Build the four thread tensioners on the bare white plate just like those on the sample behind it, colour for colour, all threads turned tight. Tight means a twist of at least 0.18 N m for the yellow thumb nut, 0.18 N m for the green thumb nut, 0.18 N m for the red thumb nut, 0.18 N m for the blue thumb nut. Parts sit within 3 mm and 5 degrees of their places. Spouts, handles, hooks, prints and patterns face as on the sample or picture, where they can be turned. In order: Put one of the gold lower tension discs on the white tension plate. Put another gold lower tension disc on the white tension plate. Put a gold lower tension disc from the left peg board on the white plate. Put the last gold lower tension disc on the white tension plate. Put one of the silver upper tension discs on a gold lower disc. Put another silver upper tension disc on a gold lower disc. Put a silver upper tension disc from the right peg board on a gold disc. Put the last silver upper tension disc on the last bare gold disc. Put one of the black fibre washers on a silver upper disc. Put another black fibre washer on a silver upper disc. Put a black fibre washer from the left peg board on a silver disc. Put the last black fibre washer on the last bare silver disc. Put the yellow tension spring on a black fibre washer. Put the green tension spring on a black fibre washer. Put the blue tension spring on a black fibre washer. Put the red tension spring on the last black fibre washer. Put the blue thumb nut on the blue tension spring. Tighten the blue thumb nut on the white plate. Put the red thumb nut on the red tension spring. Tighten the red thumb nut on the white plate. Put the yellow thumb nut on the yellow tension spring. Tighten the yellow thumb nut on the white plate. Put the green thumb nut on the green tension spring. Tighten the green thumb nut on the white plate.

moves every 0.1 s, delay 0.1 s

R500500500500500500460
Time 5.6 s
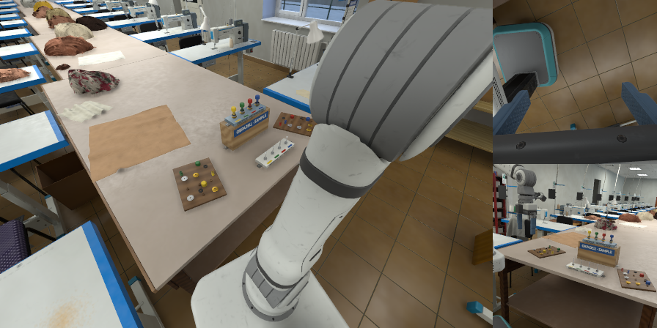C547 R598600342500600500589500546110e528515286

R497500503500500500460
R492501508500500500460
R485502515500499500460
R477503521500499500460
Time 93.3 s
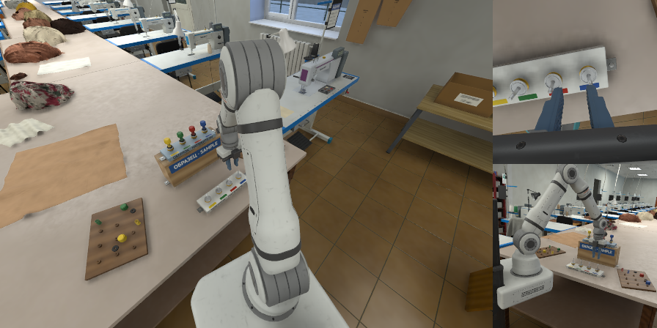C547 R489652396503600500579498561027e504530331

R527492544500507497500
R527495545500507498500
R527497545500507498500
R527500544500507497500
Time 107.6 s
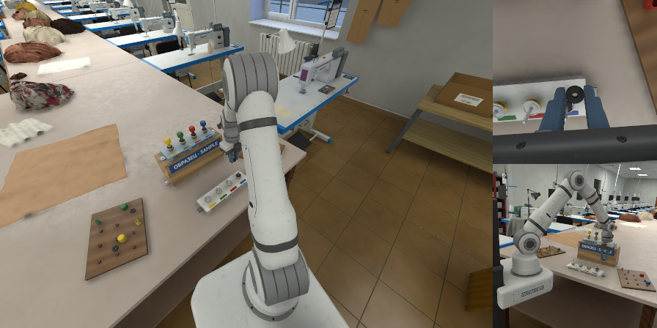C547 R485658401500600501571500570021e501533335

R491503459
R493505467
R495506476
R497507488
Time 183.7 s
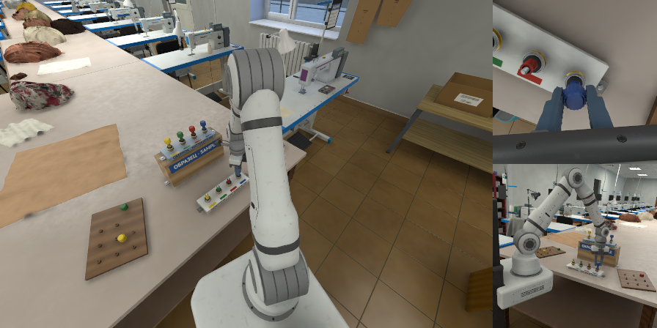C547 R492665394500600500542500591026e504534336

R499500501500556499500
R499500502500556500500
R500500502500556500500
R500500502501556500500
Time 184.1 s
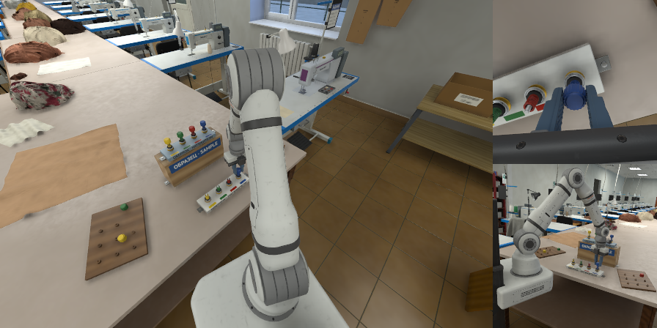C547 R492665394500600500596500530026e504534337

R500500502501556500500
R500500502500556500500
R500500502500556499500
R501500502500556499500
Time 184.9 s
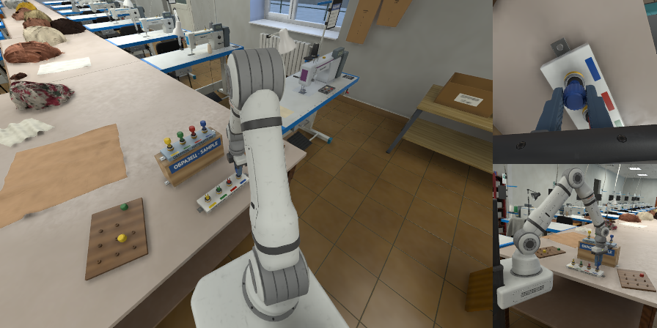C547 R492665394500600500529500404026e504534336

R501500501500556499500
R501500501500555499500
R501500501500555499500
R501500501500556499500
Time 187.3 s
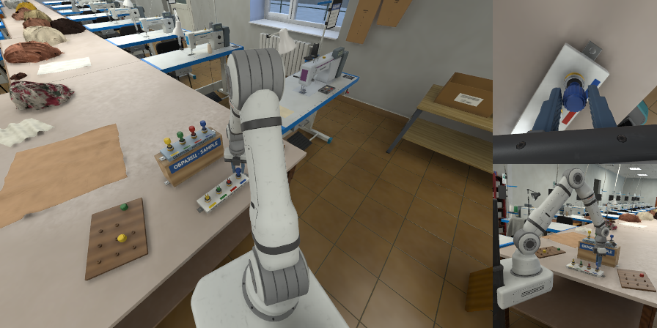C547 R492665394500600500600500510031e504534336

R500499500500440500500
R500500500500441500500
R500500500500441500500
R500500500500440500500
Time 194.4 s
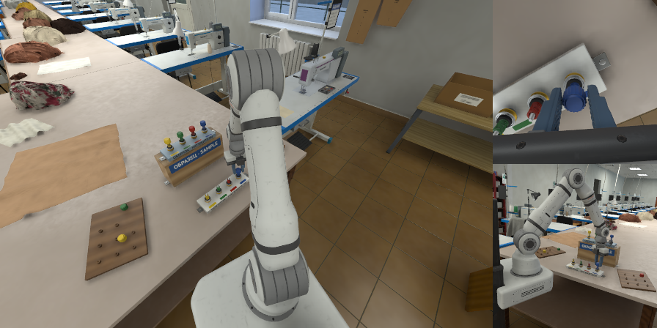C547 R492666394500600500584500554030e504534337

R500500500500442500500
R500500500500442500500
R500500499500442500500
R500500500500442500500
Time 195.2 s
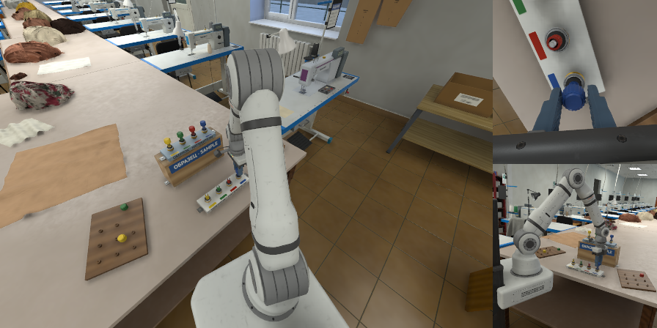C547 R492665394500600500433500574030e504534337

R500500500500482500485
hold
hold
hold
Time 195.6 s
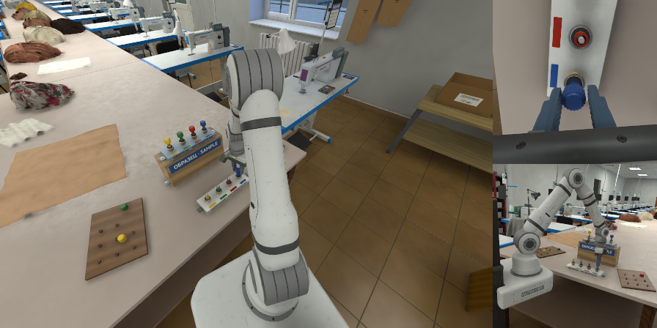C547 R492666394500600500417500555027e504534337

hold
hold
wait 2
R500500500500513501500
R500500500500528500500
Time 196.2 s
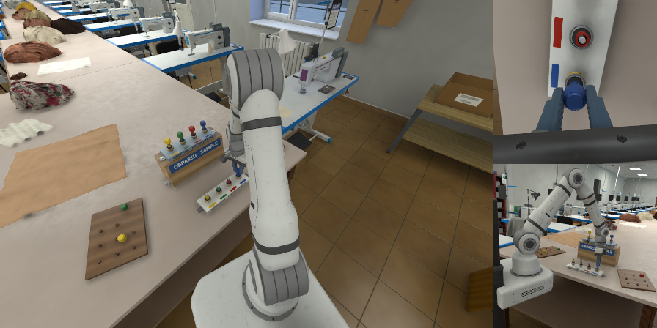C547 R492666394500600500421500561025e504534337

R500500500500541500500
R500500500500551500500
R499500501500555500500
R499500501500556500500
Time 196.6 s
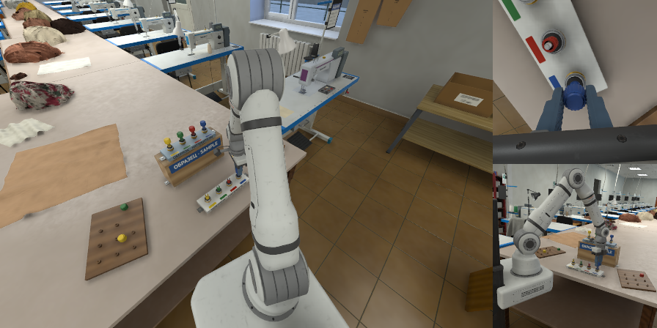C547 R492666394500600500479500598025e504534337

R499500501500556500500
R499500501500556500500
R499500501500556500500
R499500501500556499500
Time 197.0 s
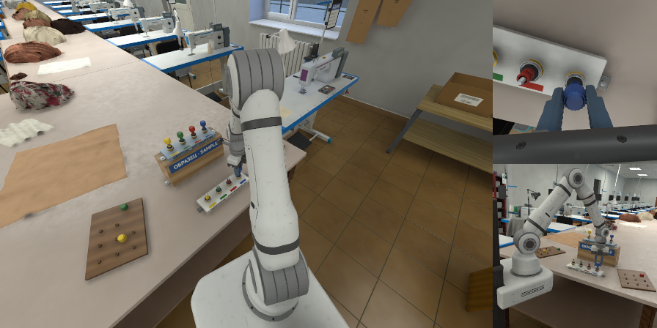C547 R492666394500600500559500581025e504534337

R500500502500556499500
R500500502500556499500
R500500502501556500500
R500500502501556499500
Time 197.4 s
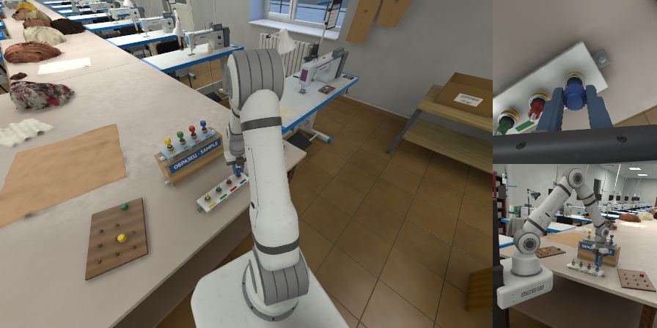C547 R492666393500600500598500521025e504534337

R500500502500556499500
R500500502500556499500
R501500502500556499500
R501500502500556499500
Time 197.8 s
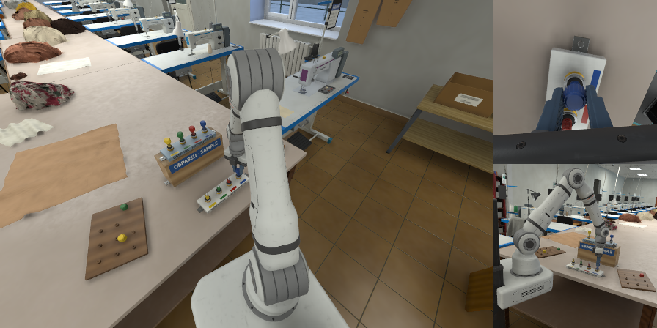C547 R492666394499600500574500433025e504534337

R501500502500556499500
R501500502500555499500
R501500501500549499500
R501500501500542499500
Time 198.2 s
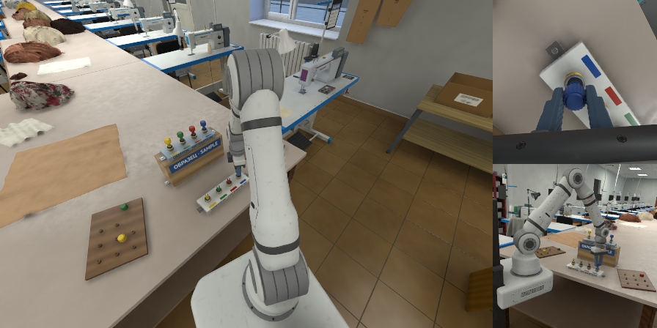C547 R492666394499600500504500400025e504534337

R501500501500536499500
R501500501500532499500
R501500501500527500500
R501500501500521500500
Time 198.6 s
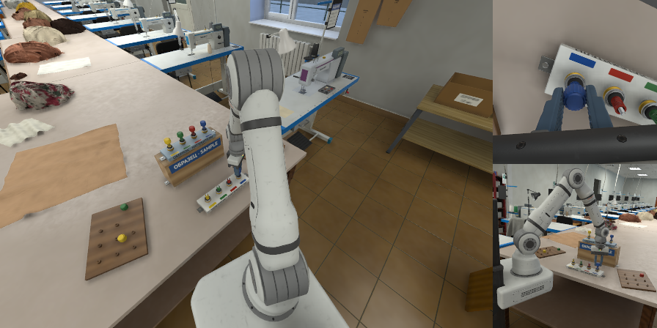C547 R492666394500600500459500409025e504534337

R501500501500513500500
hold
hold
R500500500500500500500
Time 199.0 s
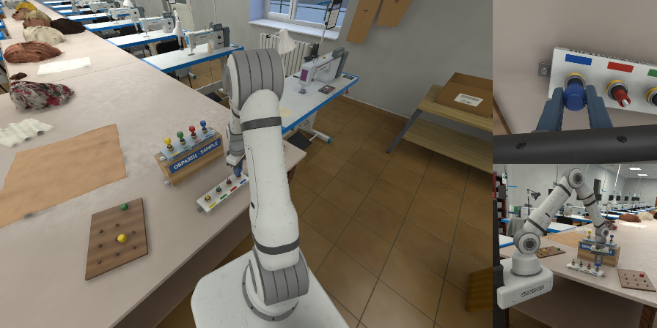C547 R492666394500600500449500414025e504534337

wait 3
R500500500500500500510
R500500500500500500507
hold
hold
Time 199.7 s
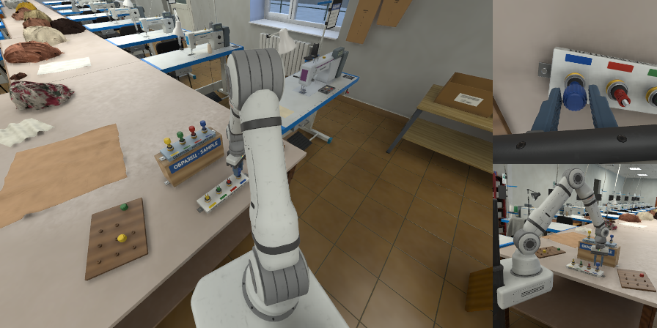C547 R492666394500600500449500414032e504534337

hold
hold
R500493500500501500500
R501485501500500500500
R501474501500493500500
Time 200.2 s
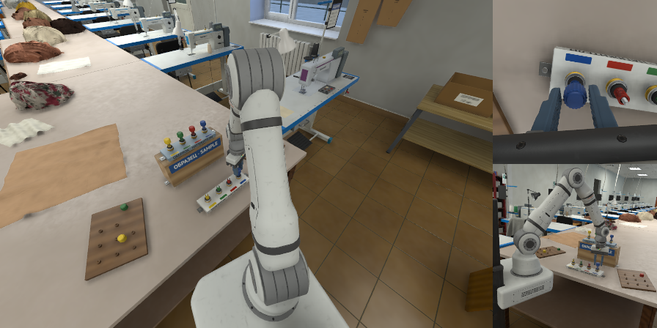C547 R492663394500600500449500414032e505533335

R501465502500486500500
R502456503500481500500
R505450505500477500500
R507449509500475500500
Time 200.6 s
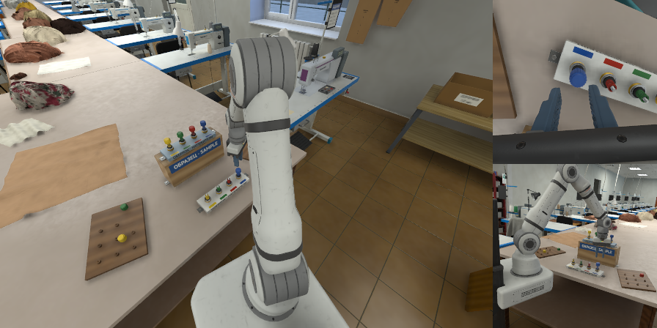C547 R493648395500600500469500405032e506528328

R509450513499476500500
R511453518499476500500
R514455523500475500500
R516460529500475500500
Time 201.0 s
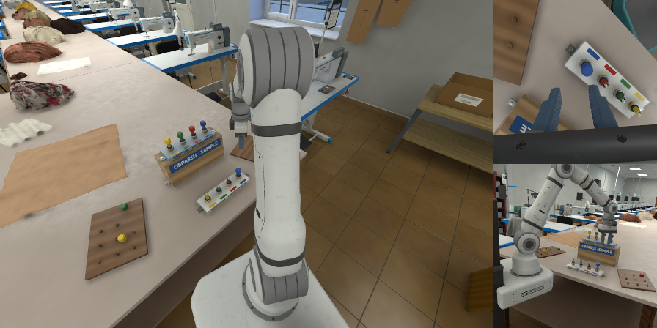C547 R498624403500600500511500401032e510524320

R517466534500476500500
R518475540500476500500
R518483545500476500500
R517495548500476500500
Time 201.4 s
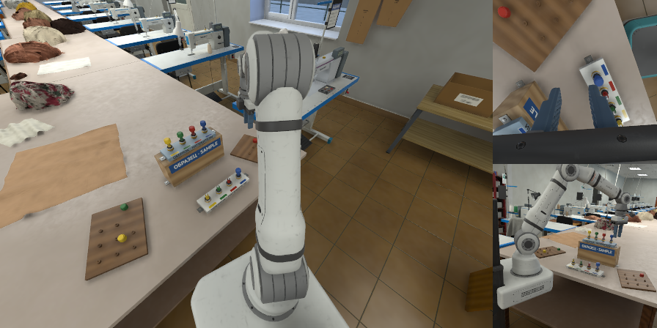C547 R506612420499600500546500411032e513529330

R515504549500475500500
R513514548500475500500
R511521546501476500500
R509528543501476500500
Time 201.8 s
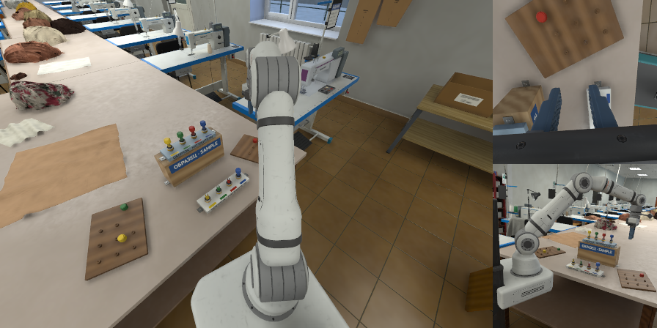C547 R511616438499600499572500431032e514539344

R507533540501475500500
R505538536501475500500
R503542532501476500500
R502545527500476500500
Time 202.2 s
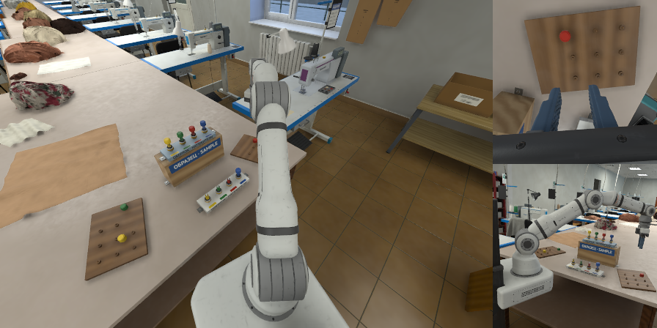C547 R514630454499600500592500461032e515558361

R502547523500476500500
R502549519501475500500
R501549514501475500500
R501547510501476500500
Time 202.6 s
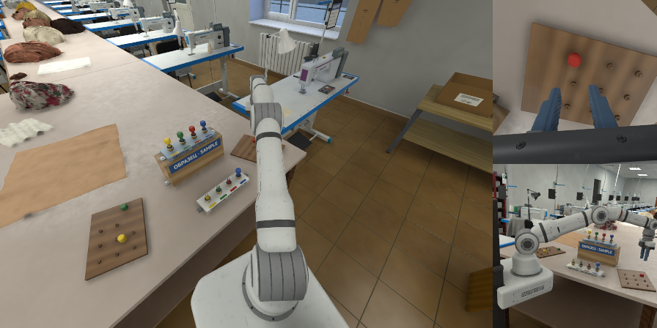C547 R515654464500600500600500502032e516582373

R500544507501476500500
R500537504500476500500
R500529502500476500500
R500520501501481500500
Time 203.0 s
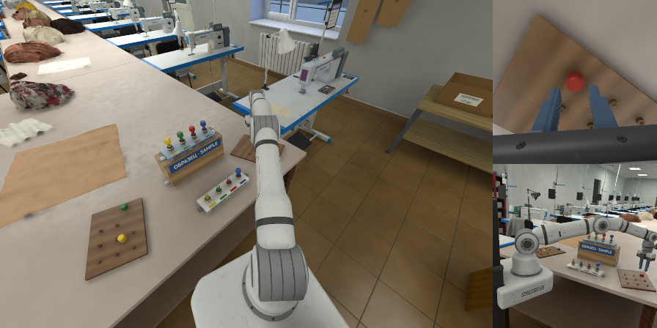C547 R515671467500600499593500538032e516593376

R500512500501486500500
R500505500500493500500
hold
R500500499500500500500
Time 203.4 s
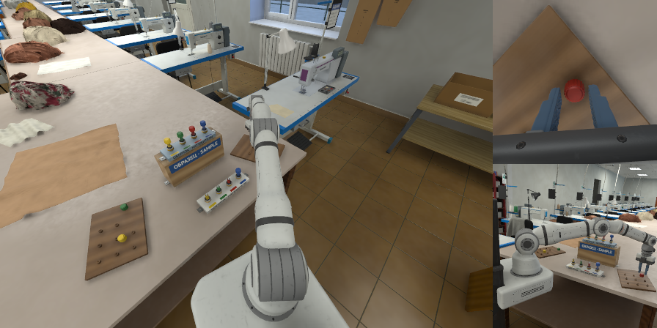C547 R515674467500600500587500549032e516595376

R500499499
hold
R500501500
R500506499
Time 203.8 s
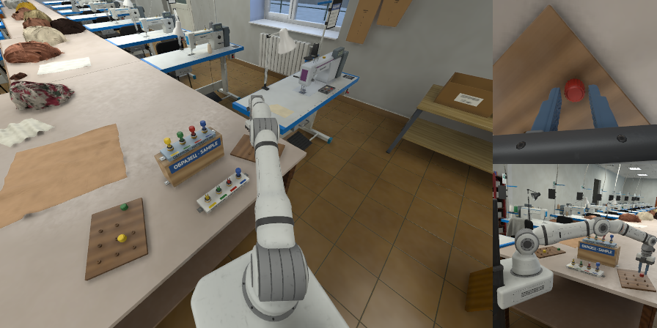C547 R515674467500600500587500549032e516594376

R501510499
R501511500
R500509500
R500505500
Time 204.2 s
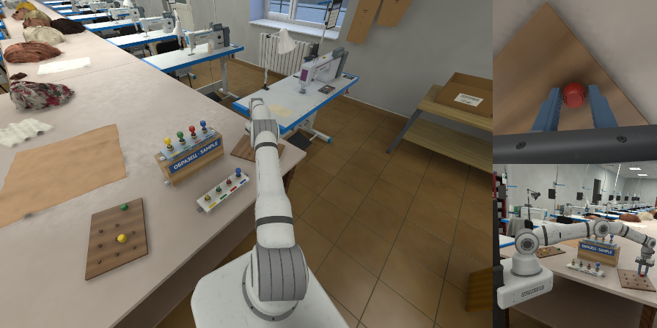C547 R515679466500600500587500549032e516596376

R500503500
hold
hold
R500500499500500500481
hold
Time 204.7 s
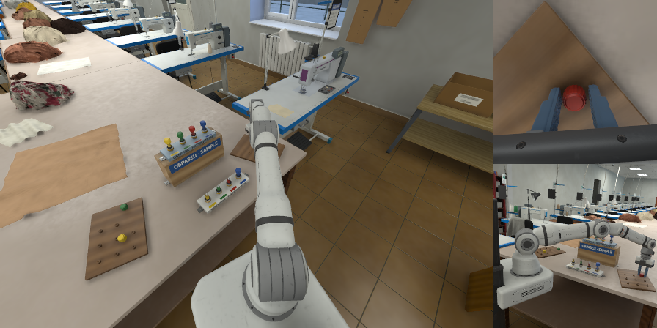C547 R515679467500600500587500549032e516596376

hold
hold
hold
hold
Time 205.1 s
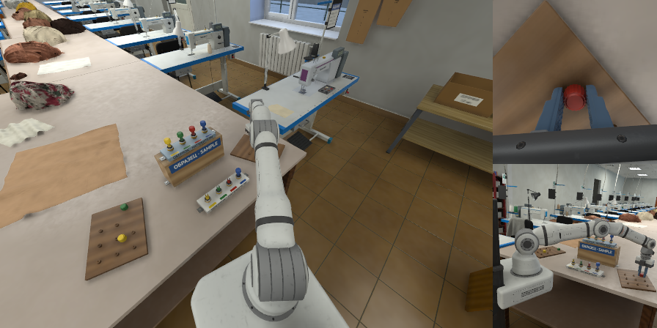C547 R515679466500600500587500549026e516596376

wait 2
R500494500
R499486498
R497476492500499500500
R493470484500498500500
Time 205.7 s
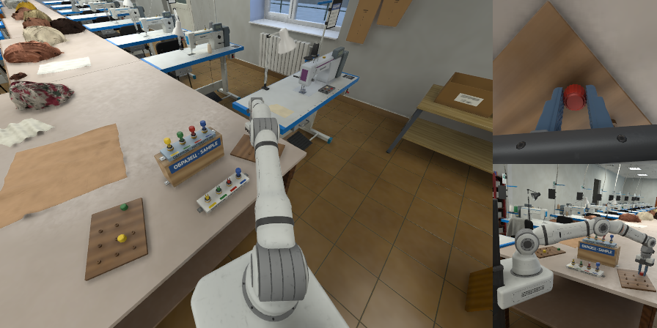C547 R515675465500600500587500549026e516594376

R489469473500497500500
R486472464500497500500
R484476459500497500500
R483481457499497500500
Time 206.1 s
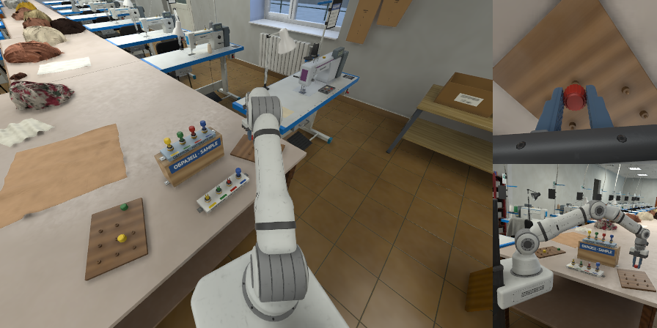C547 R509662451500600501585499553026e513566365

R482485455499496500500
R482488454499496500500
R482490454499497500500
R482492454499497500500
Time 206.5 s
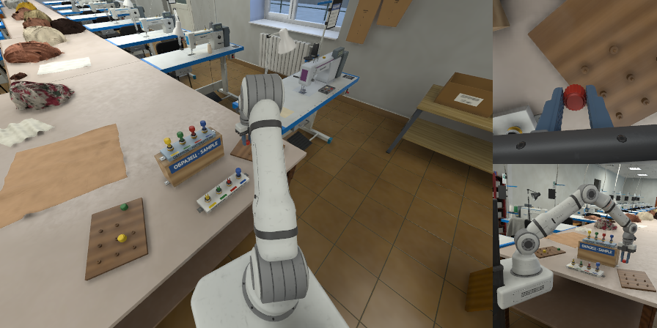C547 R501656431500600501582500558026e509548353

R482494454499496500500
R481495454500496500500
R481497454500497500500
R482499453499497500500
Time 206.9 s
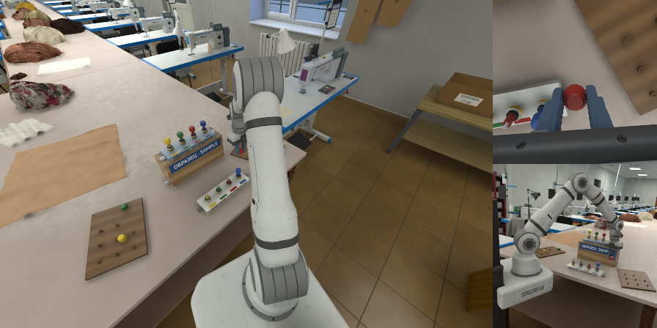C547 R492654411500600501579499562026e505537340

R482501454499496500500
R482503455500496501500
R483506458500497501500
R485509462499497500500
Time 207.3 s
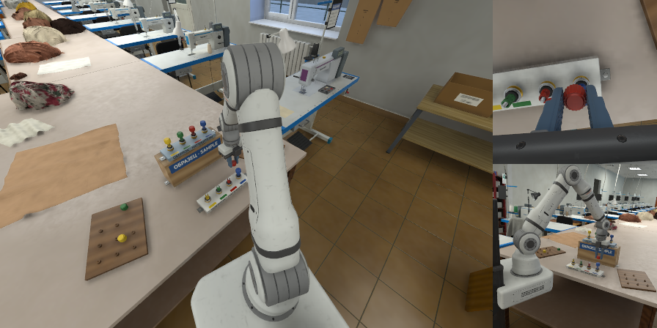C547 R484656392500600501575500566026e502530330

R488512472499497500500
R492514482500497500500
R497512491500497500500
R499508497
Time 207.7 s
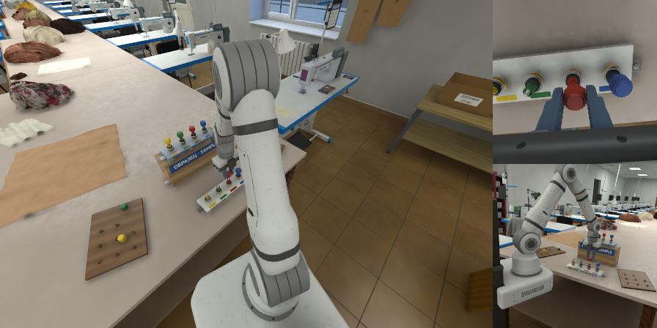C547 R481661383500600500572500569026e499529328

R499504500
R500501500
hold
hold
hold
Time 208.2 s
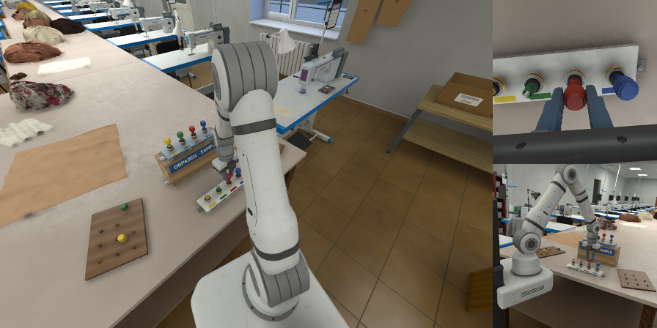C547 R481662383500600500572500570026e499530329

R500501500
R500502500
R500503500
R500504500
R500504500
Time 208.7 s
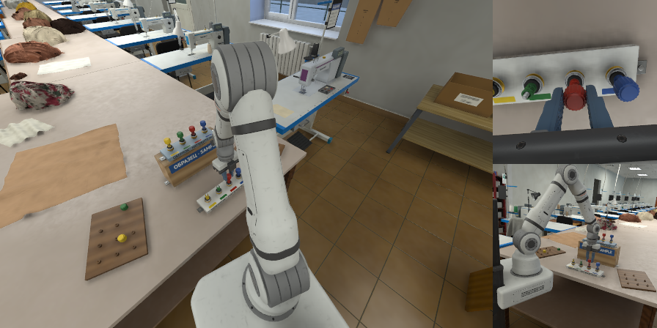C547 R481663383500600500572500570026e499530329

R500504500
R500503500500499500500
hold
R500502500500500500500
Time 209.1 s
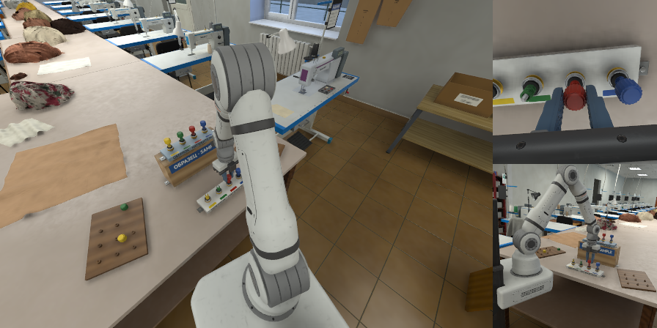C547 R480664383500600500571500570026e499531330

hold
R500502500500503500500
R500502500500516500500
R500502500500532500500
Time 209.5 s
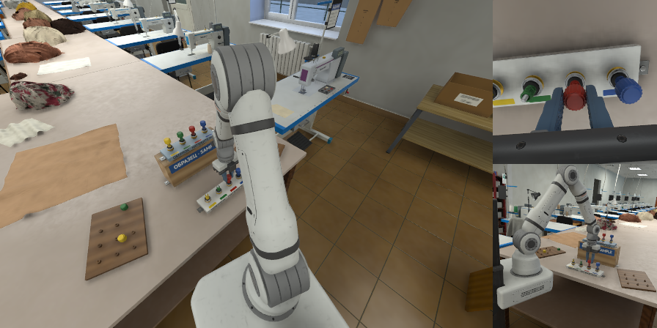C547 R481664383500600500578500563026e499531330

R500502500500546500500
R500501500500553500500
R500501500500556500500
R500501500500557500500
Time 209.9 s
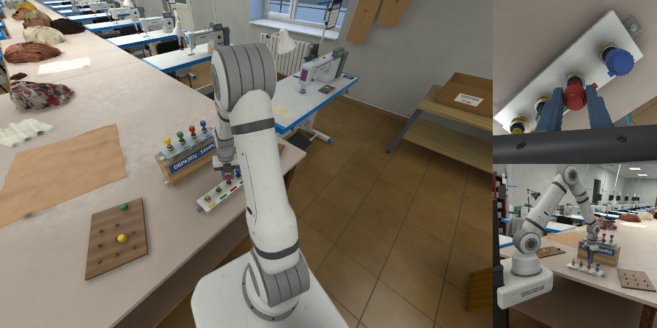C547 R481664383500600500600500494026e499531330

R500501500500557500500
R500501500500556500500
R500501500500556500500
R499501500500557500500
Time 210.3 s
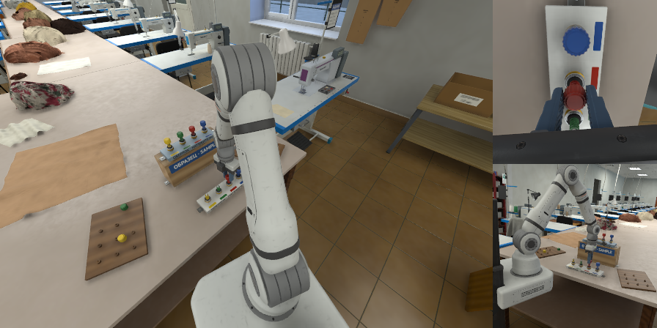C547 R481664383500600500563500422026e499531330

R499501501500557499500
R499501501500557499500
R499501501500557500500
R499501501500556500500
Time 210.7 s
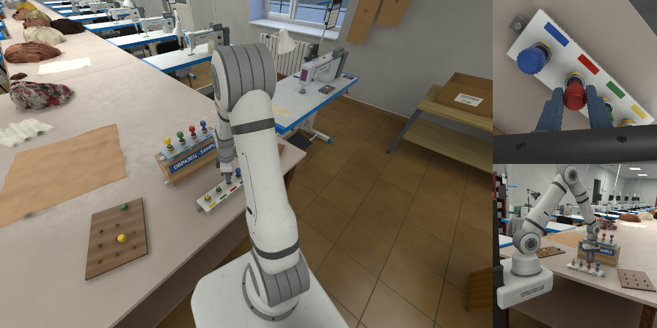C547 R481664383500600500483500401026e499531330

R499501501500556500500
R499500501500554500500
R499500501500542500500
R499500502500526500510
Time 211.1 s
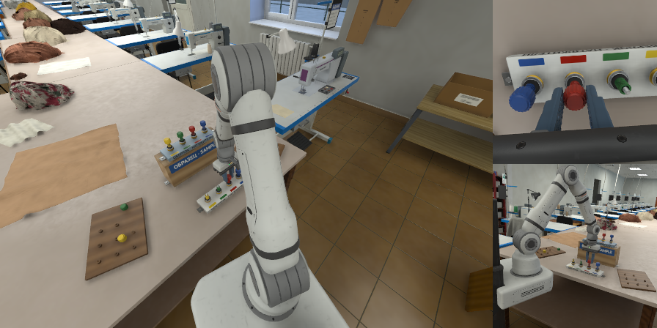C547 R481664383500600500421500438026e499531330

R499500502500513500504
hold
R500500500
hold
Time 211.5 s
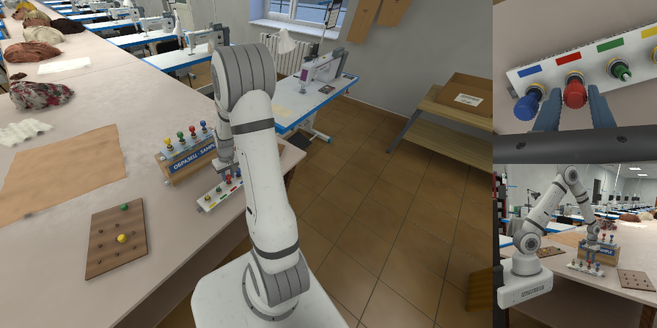C547 R481664383500600500415500448030e499531330

hold
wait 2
R500500500500475500500
R500500500500450500500
R500500500500441500500
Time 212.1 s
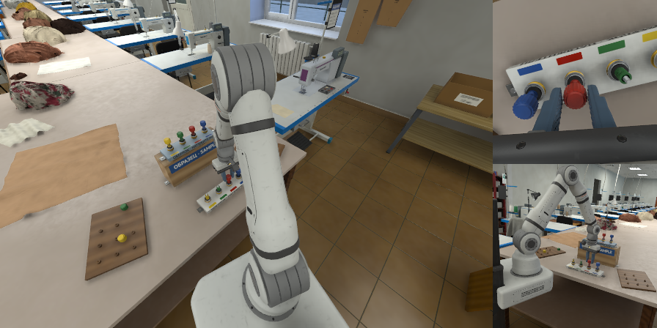C547 R481664383500600500423500436030e499531330

R500500500500441500500
R500500500500441500500
R500500499500440500500
R500500499500440501500
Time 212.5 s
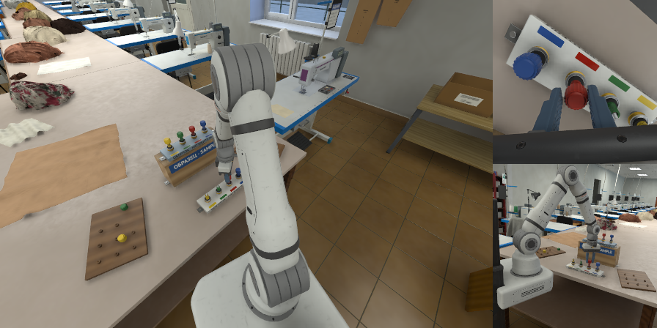C547 R481664383500600500511500401030e499531330

R500500500499440501500
R501500500500441500500
R500500500500441500500
R500499500500440500500
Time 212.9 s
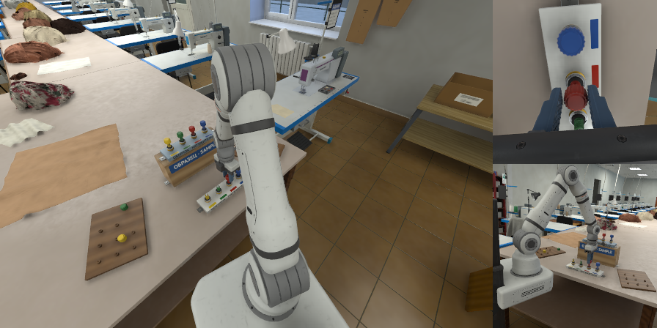C547 R481665383500600500585500447030e499531330

R500500500500440500500
R500500500500440500500
R500500500500441500500
R500499500500441500500
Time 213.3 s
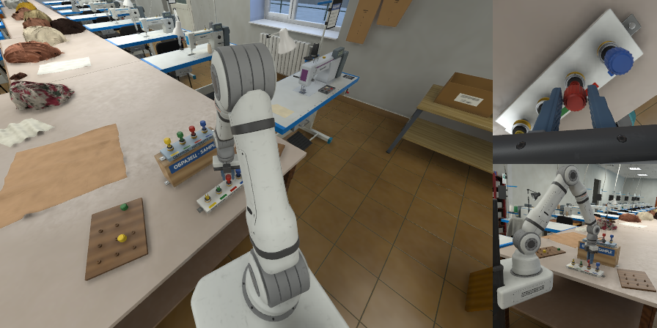C547 R481664383500600500594500533030e499531330

R500500500500440500500
R500500500500440500500
R500500500500440500500
R500499500500441500500
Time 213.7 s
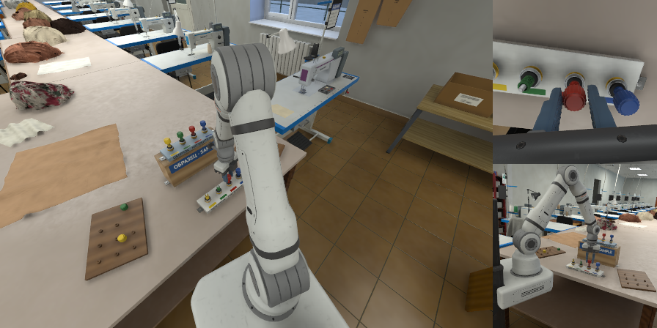C547 R481665383500600500534500594030e499531330

R500499500500441500500
R500500500500440500500
R500500500500440500500
R500500500500441500500
